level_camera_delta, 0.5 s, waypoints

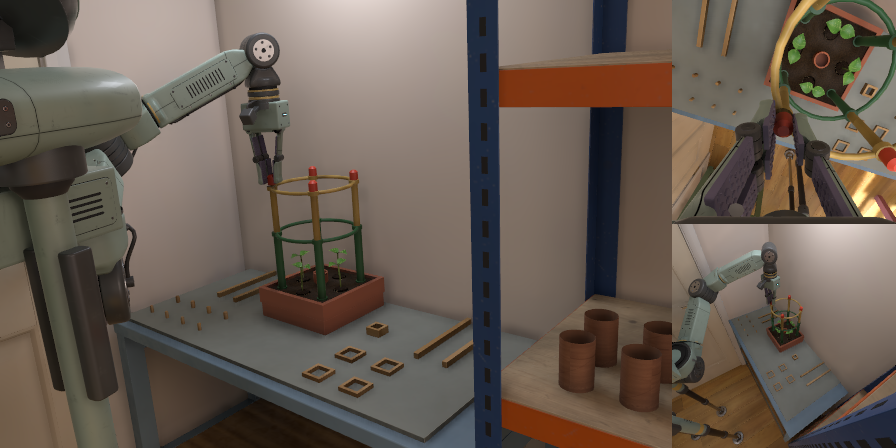R -150 225 1298, 0 100 -1, 93 0 -37, 15. Base. Camera 543, -2 25 97, 100 7 0

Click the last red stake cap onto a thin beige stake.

R500516500500500500485 B500500500
